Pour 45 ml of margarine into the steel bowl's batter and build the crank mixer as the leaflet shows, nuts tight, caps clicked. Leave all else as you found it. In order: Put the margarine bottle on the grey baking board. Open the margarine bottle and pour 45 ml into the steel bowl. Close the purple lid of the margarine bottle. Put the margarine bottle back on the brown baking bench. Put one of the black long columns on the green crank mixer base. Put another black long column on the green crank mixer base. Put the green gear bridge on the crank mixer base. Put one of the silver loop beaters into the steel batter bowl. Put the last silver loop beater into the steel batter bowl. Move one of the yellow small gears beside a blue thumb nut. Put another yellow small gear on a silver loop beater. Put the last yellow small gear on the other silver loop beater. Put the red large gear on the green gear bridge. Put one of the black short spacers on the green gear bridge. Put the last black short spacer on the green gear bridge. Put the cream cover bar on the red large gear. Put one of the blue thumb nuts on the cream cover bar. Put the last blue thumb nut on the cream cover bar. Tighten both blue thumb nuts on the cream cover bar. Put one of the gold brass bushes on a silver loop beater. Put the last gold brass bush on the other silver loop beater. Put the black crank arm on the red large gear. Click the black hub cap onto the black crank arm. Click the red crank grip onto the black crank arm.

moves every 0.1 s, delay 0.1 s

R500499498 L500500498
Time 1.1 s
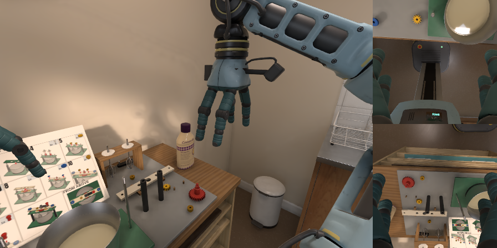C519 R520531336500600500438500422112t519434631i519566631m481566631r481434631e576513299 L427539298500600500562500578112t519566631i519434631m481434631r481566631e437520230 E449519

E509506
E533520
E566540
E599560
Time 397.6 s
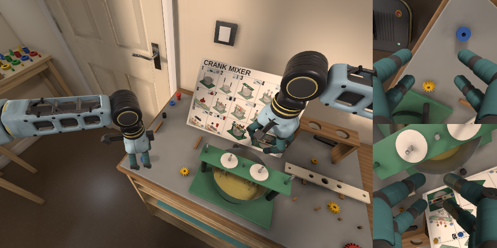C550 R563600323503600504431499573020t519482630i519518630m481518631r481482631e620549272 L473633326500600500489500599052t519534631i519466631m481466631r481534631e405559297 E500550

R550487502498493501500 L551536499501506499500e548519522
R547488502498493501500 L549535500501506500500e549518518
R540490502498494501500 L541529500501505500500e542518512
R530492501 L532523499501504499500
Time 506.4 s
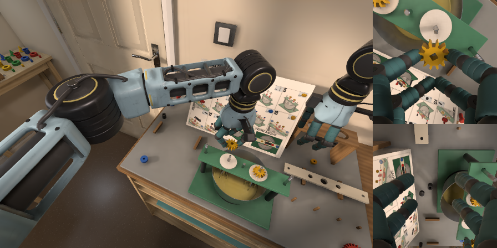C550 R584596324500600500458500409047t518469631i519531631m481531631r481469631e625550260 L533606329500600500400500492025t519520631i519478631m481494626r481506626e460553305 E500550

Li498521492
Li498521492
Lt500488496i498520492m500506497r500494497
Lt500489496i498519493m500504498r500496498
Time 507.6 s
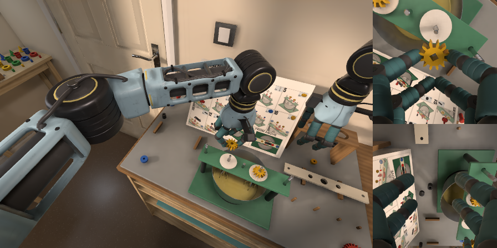C550 R584596324500600500458500409047t518469631i519531631m481531631r481469631e625550260 L533606329500600500400500492026t518520631i519478631m481494627r481507627e460553305 E500550

Lt501490497i498516495m500503499r500497499
Lt501491497i498515495m500502499r500499499
Lt500492498i498514496m500501500
Lt500493498i498513496m500499500r500501500
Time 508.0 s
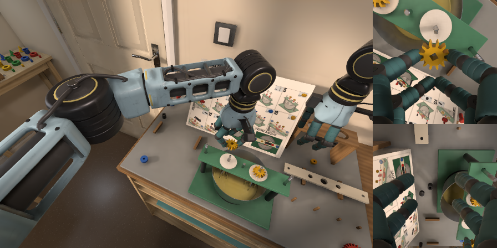C550 R584596324500600500458500409047t518469631i519531631m481531631r481469631e625550260 L533606329500600500400500492026t519520631i519478631m481493627r481507627e460553305 E500550

Lt500492498i498513496m500500499r500499500
Li498513496r500499500
Lt500491497i498515495m500502499r500498499
Lt500490497i498516495m500503499r500497499
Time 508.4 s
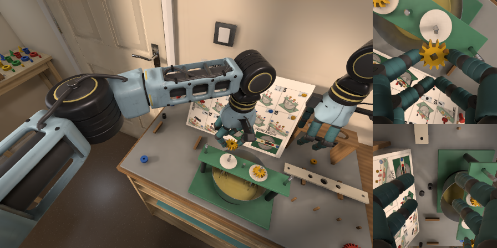C550 R584596324500600500458500409047t518469631i519531631m481531631r481469631e625550260 L533606329500600500400500492026t519520631i519478631m481493627r481507627e460553305 E500550

Li498516495
Lt500489497i498517494m500504499r500496499
Lt500490497i498517494
Lt500491497i498515495m500502499r500498499
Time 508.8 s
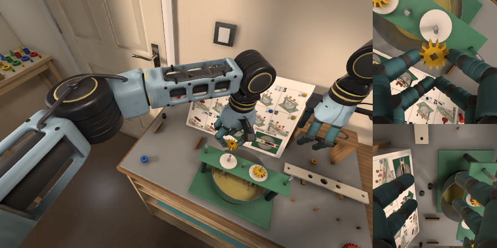C550 R584596324500600500458500409047t518469631i519531631m481531631r481469631e625550260 L533606329500600500400500492026t519520631i519478631m481494627r481507627e460553305 E500550

Lt500493498i498513496m500499500r500501500
Lt500494499i498510497m500497501r500503501
Lt500495498i498509497m500497501r500504501
Lt500494498i498511497m500499501r500501501
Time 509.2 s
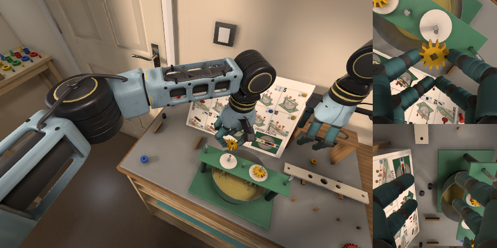C550 R584596324500600500458500409047t518469631i519531631m481531631r481469631e625550260 L533606329500600500400500492027t519520631i519478631m481491628r481509628e460553305 E500550

Lt500493498i498511497r500499500
Lt500490497i498516495m500505498r500494498
Lt500486495i498521492m500510495r500490495
L499500497t500488496i498519493m500507496r500493496
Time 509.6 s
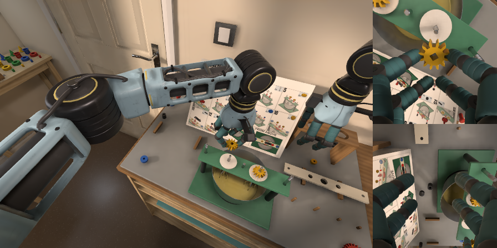C550 R584596324500600500458500409047t518469631i519531631m481531631r481469631e625550260 L533606329500600500400500492026t519520631i519478631m481493627r481506627e460553305 E500550

L499502495t500490497i498516494m500503498r500498498
L498503494t500491498i498515495m500501500r500499500
L498503494t500491497i498516494m500502499r500498499
L498503494t500489496i498518493m500504498r500496498
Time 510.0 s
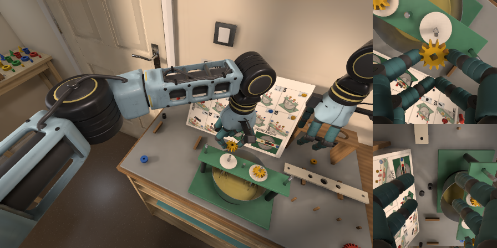C550 R584596324500600500458500409047t518469631i519531631m481531631r481469631e624550260 L533607327500600500400500492026t519520631i519478631m481493627r481507627e459553306 E500550

L499503493t500490497i498516495m500503499r500497499
L499503493i498516495
L498503493t500488497i498518494m500505498r500495498
L498503493t500489497i498518494r500496498
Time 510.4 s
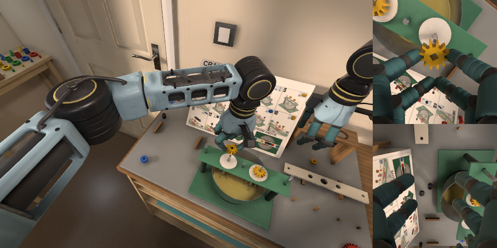C550 R584596324500600500458500409047t518469631i519531631m481531631r481469631e625550260 L533608325500600500400500492026t519520631i519478631m481493627r481507627e459554306 E500550

L498503494t500490497i498516495m500503499r500498499
L498504495t500493497i498512496m500499500r500501500
L499505496t500494498i498509497m500496501r500504501
L499505497t500495499i498509498
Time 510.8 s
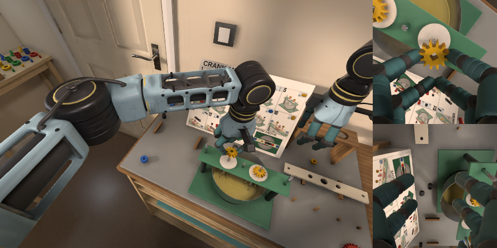C550 R584596324500600500458500409047t518469631i519531631m481531631r481469631e625550260 L533609324500600500400500492026t519520631i519478631m481493627r481508627e458555306 E500550

L499505498t500492498i499513496m500501500r500499500
L499506499t500487496i499521493m500509496r500491496
L499506499t500484494i499525490m500514493r500486493
L499506499t500486494i499522491m500509495r500491495
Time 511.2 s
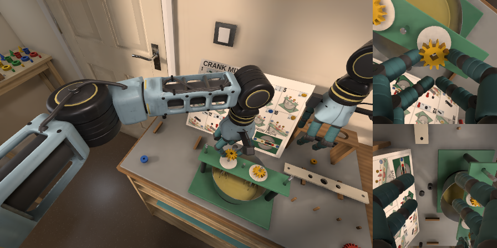C550 R584596324500600500458500409047t518469631i519531631m481531631r481469631e624550260 L533612324499600500400499492026t519520631i519478631m481494627r481506627e458556306 E500550

L498506499t500488496i499518493m500504498r500496498
L498506499t500490497i499517494m500502499r500498499e500500500
L499506499t500489497i499519493m500505498r500495498
L499505499t500487496i499521492m500507497r500493497
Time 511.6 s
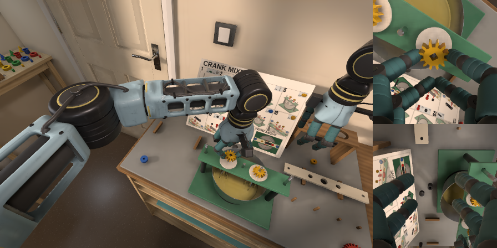C550 R584596324500600500458500409047t518469631i519531631m481531631r481469631e624551260 L533614324500600500400500492026t519520631i519478631m481494627r481507627e458557306 E500550

L499505498i499521492
L499506498t499488496i499519493m500505498r500495498
L499506498t499490497i499518494m500503499r500497499
L499506499i499516495m500502499r500498499
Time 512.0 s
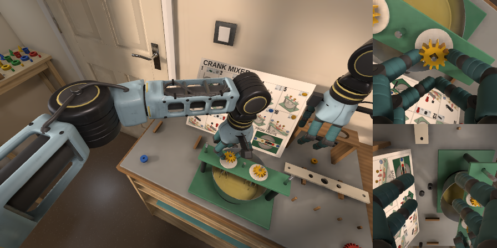C550 R584595324500600500458500409047t518469631i519531631m481531631r481469631e624550260 L533615323500600500400500492025t519520631i519478631m481494627r481506627e458557306 E500550

L498506499t500491497i499515495m500501499r500498499
L498506499t500492498i499514496m500501500r500499500
L498505499i499514496m500501500
L499504499t500491497i499515495m500502499r500499499
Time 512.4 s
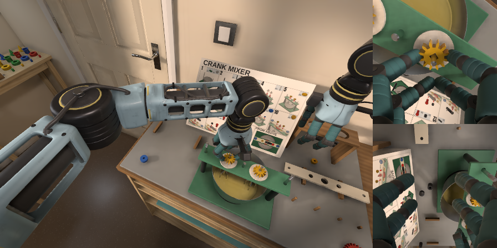C550 R584595324500600500458500409047t518469631i519531631m481531631r481469631e624550260 L533618323500600500400500492026t518520631i519478631m481493627r481507627e458558306 E500550

Lt500492498i499513496m500501500
Lt500494499i499510497m500498501r500502501
Lt500493498i499511496m500499500
Li499512496r500500501
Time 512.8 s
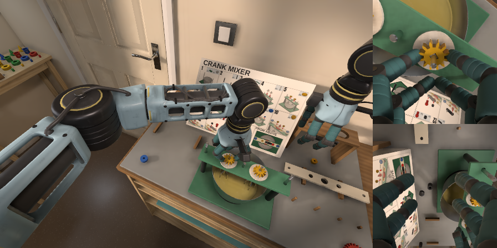C550 R584595324500600500458500409047t518469631i519531631m481531631r481469631e625550260 L533618323500600500400500493026t518520631i519478631m481492628r481508628e458558306 E500550

Li499512497
Lt500492498i499513496m500501500r500498499
Li498514495m500502499
Li498514496
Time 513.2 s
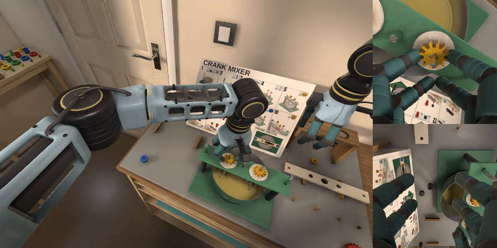C550 R584595325500600500458500409047t518469631i519531631m481531631r481469631e625550260 L533618324499600500400499493026t518520631i519478631m481493627r481507628e458558306 E500550

Li498513496m500501499
Li498513496
Li498514496
Lt500491497i498515495m500502499r500498498
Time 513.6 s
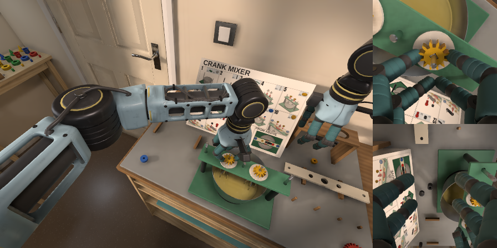C550 R584595325500600500458500409047t518469631i519531631m481531631r481469631e625550260 L533618324499600500400499493026t518520631i519478631m481493627r481507627e459558306 E500550

Lt500490497i498516495m500503499r500497498
Li498517494m500504498r500496498
Lt500487496i498520493m500507497r500493497
Li498520493
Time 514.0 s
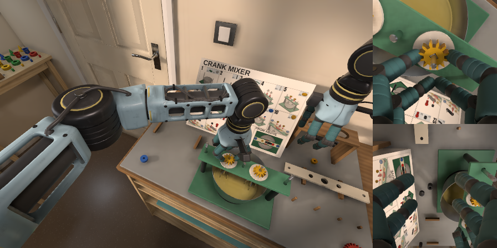C550 R584595325500600500458500409047t518469631i519531631m481531631r481469631e625550260 L533618324499600500400499493026t518520631i519478630m481494626r481506627e459558306 E500550

Li498520493
Lt501489496i498519494m500505498r500496498
Lt501490497i498517495m500503499r500497499
Li498516495m500502499r500498499
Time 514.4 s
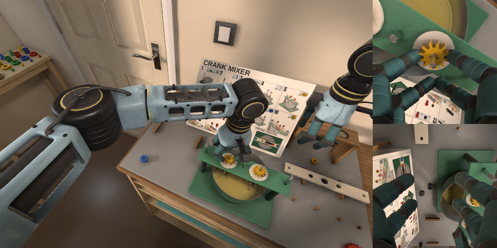C550 R584595325500600500458500409047t518469631i519531631m481531631r481469631e625550260 L533618324499600500400499493025t519519631i519478631m481494627r481506627e459558306 E500550

Lt500491497i498516495
Li498515495m500502499r500498499
Li498515495
Li498516495m500503499r500497499
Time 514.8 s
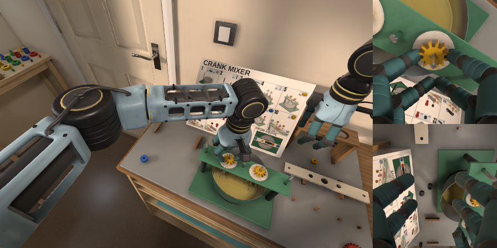C550 R584595325500600500458500409047t518469631i519531631m481531631r481469631e625550260 L533618324500600500400500493026t519520631i519478631m481494627r481507627e458558306 E500550

Lt500490496i498518494m500504498r500496498
Li498518494
Lt500489497i498519494m500505498r500495498
Lt500486495i498523491m500509495r500491495
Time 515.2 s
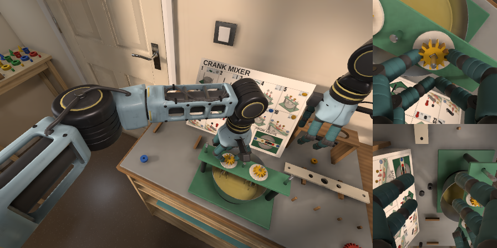C550 R584595325500600500458500409047t518469631i519531631m481531631r481469631e625550260 L533618324500600500400500493026t519520630i519478631m481494627r481507627e458558306 E500550

Lt500484494i498526489m500511494r500488494
Lt500485495i498524491m500509496r500491496
Li498524490m500509495r500490495
Li498524490
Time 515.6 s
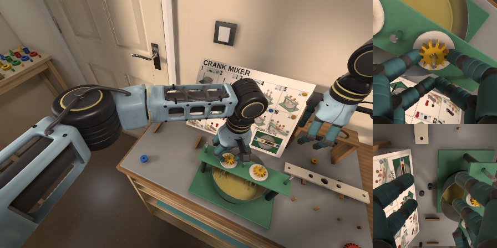C550 R584595324500600500458500409047t518469631i519531631m481531631r481469631e624550260 L533618324500600500400500492025t519519630i519478630m481494626r481506627e458558306 E500550

Li498523491m500509496r500491496
Lt500486495i498523491m500508496r500492496
Li498522491
Lt500487495i499522492m500507496r500493496
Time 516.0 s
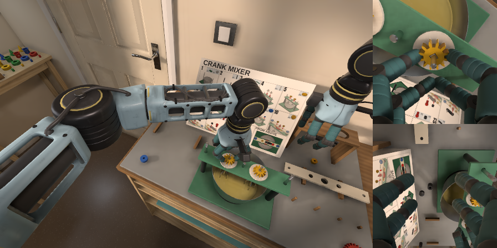C550 R584595325500600500458500409047t518469631i519531631m481531631r481469631e624550260 L533618324500600500400500492025t519519630i519478630m481494626r481506627e458558306 E500550

Li499521492
Li499522492
Lt499485495i499524491m500509496r500491495
Li499525490m500510495r500489495
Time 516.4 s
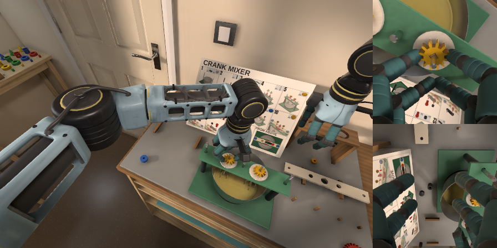C550 R584595325500600500458500409047t518469631i519531631m481531631r481469631e624550260 L533618324500600500400500492025t519519630i519478630m481494626r481506627e458558306 E500550

Lt500484494i499525489r500489494
Lt500485495i499525490r500490495
Lt500486495i499523491m500508496r500492496
Li499523491
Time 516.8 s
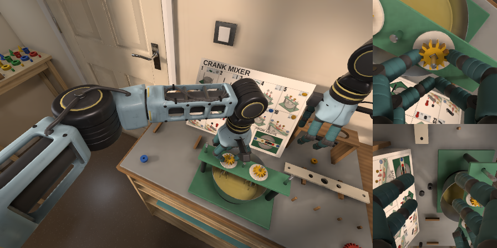C550 R584595324500600500458500409047t518469631i519531631m481531631r481469631e624550260 L533618324500600500400500492025t519519630i519478630m481494626r481506627e458558306 E500550

Li499523491m500509496
Lt500485495i499524491m500509495r500491495
Li499524491
Li499524491
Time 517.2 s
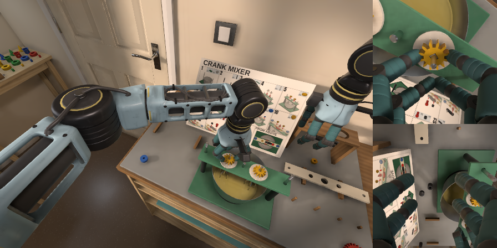C550 R584595325500600500458500409047t518469631i519531631m481531631r481469631e624550260 L533618324500600500400500492025t519519630i519478630m481494626r481506627e458558306 E500550

Lt500486495i499523491m500509496
Li499523491
Li499523491m500508496r500492496
Li498523491
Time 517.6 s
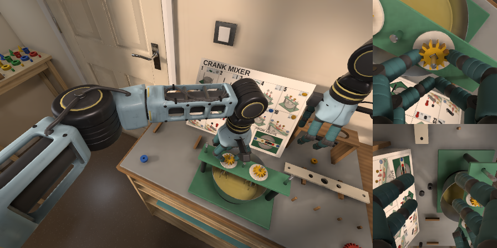C550 R584595325500600500458500409047t518469631i519531631m481531631r481469631e624550260 L533618324500600500400500492025t519519630i519478630m481494627r481506627e458558306 E500550

Li498523491
Li498523492
Li498522492
Li498522492
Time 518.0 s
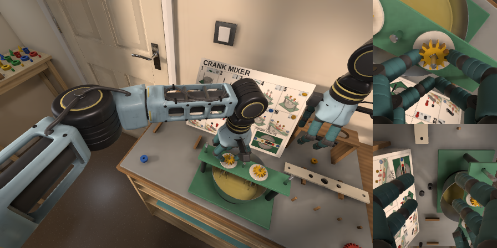C550 R584595324500600500458500409047t518469631i519531631m481531631r481469631e624550260 L533618324500600500400500492025t519519630i519478630m481494627r481506627e458558306 E500550

Li498522491
Li498522491
Li498522492
Li498522492
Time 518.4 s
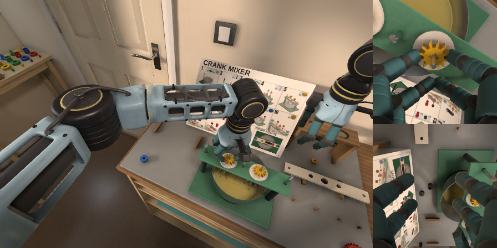C550 R584595324500600500458500409047t518469631i519531631m481531631r481469631e625550260 L533618324500600500400500492025t519519630i519478630m481494627r481506627e458558306 E500550

Li498522492
Li498522492
Li498522492
Li498522492
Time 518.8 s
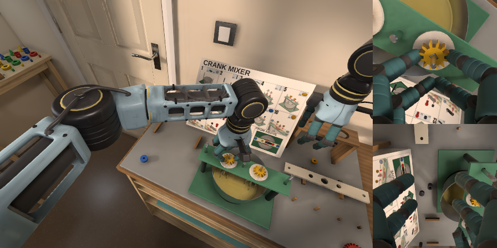C550 R584595325500600500458500409047t518469631i519531631m481531631r481469631e625550260 L533618324500600500400500492025t519519630i519478630m481494627r481506627e458558306 E500550

Li498522492
Li498522492
Li498522492
Li498522492
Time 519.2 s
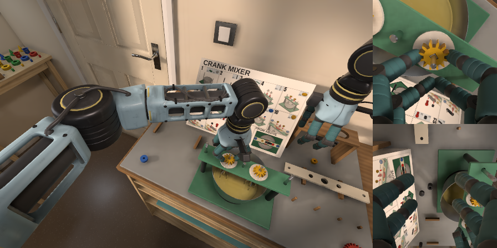C550 R584595325500600500458500409047t518469631i519531631m481531631r481469631e624550260 L533618324500600500400500492025t519519630i519478630m481494627r481506627e458558306 E500550

Li498522492
Li498522492
Li498522492
Li498522492
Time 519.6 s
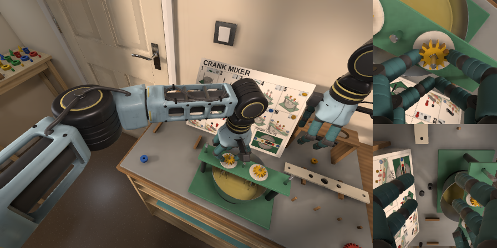C550 R584595325500600500458500409047t518469631i519531631m481531631r481469631e624550260 L533618324500600500400500492025t519519630i519478630m481494627r481506627e458558306 E500550

Li498522492
Li498522492
Lt500487496i498522492
Li498522492
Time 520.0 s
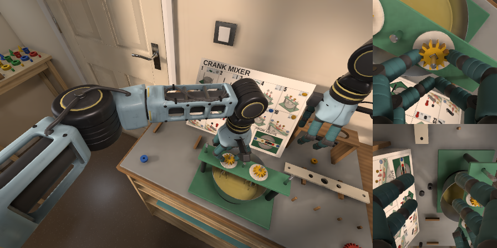C550 R584595324500600500458500409047t518469631i519531631m481531631r481469631e625550260 L533618324500600500400500492025t519519630i519478630m481494627r481506627e458558306 E500550

Li498522491
Li498522492m500507497r500493497
Lt500488496i498519493m500506497r500494497
Lt500495499i499509498m500503499r500497499
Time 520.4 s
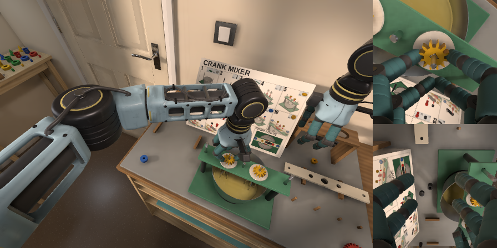C550 R584595325500600500458500409047t518469631i519531631m481531631r481469631e624550260 L533618324500600500400500492025t519520630i519478630m481494627r481506627e458558306 E500550

Lt500501500i500499500m500499500r500501500
Lt500503500i500497500m500497500r500502500
Lt500504500i500496500m500496500r500504500
Lt500511500i500489500m500483502r500517502
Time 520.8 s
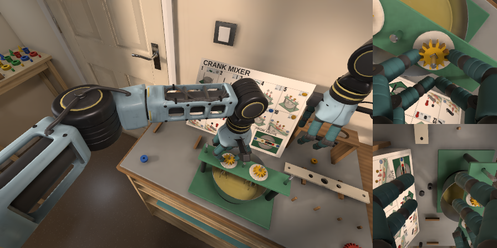C550 R584595325500600500458500409047t518469631i519531631m481531631r481469631e625550260 L533618324500600500400500492031t519522631i519476631m481492627r481508627e458558306 E500550

Li500487500m500481503r500519503
Lt500506500i500490500m500483503r500517503
Lt500501500i500500501m500489502r500511502
hold
